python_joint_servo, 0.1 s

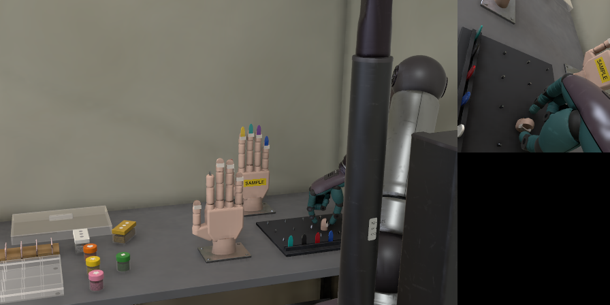R joints 50 35 21 92 31 54 -109, 521 -179 37, 7 -5 -100, 56 83 0, 16, tips 15 25 124, 15 69 126, 6 43 74, -10 40 66, -21 39 60. Torso joints 538. Camera -708 657 616, 88 -40 -27, -42 -91 1
arm.servo_j([0.869, 0.606, 0.368, 1.603, 0.550, 0.945, -1.902])
arm.gripper.move(0.016)
arm.move_thumb(0.015, 0.025, 0.124)
arm.move_index(0.015, 0.069, 0.126)
arm.move_middle(0.006, 0.043, 0.074)
arm.move_ring(-0.010, 0.040, 0.066)
arm.move_little(-0.021, 0.039, 0.060)
torso.move(0.538)

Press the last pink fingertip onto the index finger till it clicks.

arm.gripper.move(0.009)
arm.move_thumb(0.015, 0.029, 0.124)
arm.move_index(0.015, 0.063, 0.126)
arm.move_middle(0.006, 0.043, 0.073)
arm.move_ring(-0.010, 0.041, 0.066)
